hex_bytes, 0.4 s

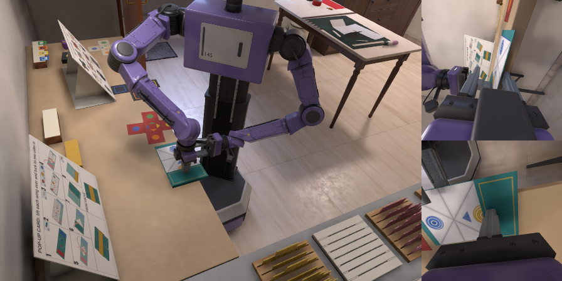R -24 906 805, 0 100 -1, 41 -1 -91, 0. L 3 906 915, -91 0 -42, 0 100 0, 52. Base. Camera 1726, 6 68 73, 100 -8 0

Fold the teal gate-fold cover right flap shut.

800800800800800800FFF90379C7FA7F77F96DD722800800800
